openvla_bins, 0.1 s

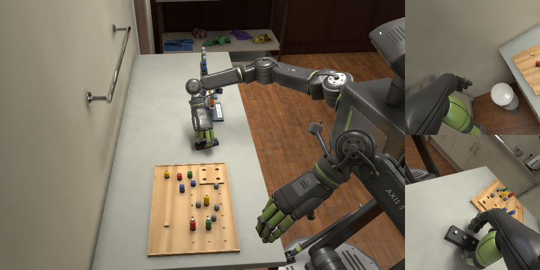R 17 20 1474, 2 80 61, 31 57 -76, 44, tips 15 17 124, 24 76 125, 6 76 125, -10 40 66, -21 39 60. L 179 185 761, 1 79 61, 96 -18 21, 96, tips 15 12 123, 21 -106 124, 4 -106 125, -13 -107 122, -28 -104 102. Base. Camera 949, -1 -79 -61

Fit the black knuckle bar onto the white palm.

128 126 127 128 139 136 115 128 128 128 128 128 128 128 128 128 128 128 128 128 128 128 128 128 128 128 128 128 255 128 128 128 128 128 128 128 128 128 128 128 128 128 128 128 128 128 128
